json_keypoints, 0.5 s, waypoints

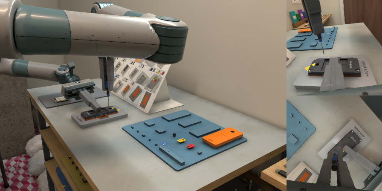R 522 -258 126, 0 -1 -100, -17 99 -1, 12. L 505 -216 40, -27 -90 -33, -96 29 0, 0. Base. Camera -183 -811 402, 82 47 -33, 50 -87 0
{"right": {"points": [521.2, -257.3, 246.1, 524.1, -274.1, 126.3, 518.9, -242.5, 126.0]}, "left": {"points": [537.4, -107.7, 79.8, 495.3, -213.2, 39.6, 514.5, -218.9, 39.7]}, "base": [0.0, 0.0, 0.000]}

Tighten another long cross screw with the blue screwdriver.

{"right": {"points": [488.7, -241.8, 246.1, 499.0, -244.7, 126.2, 479.5, -239.7, 126.1]}, "left": {"points": [536.6, -108.0, 80.7, 494.7, -213.1, 39.5, 513.8, -218.9, 39.6]}, "base": [0.1, -0.1, 0.001]}
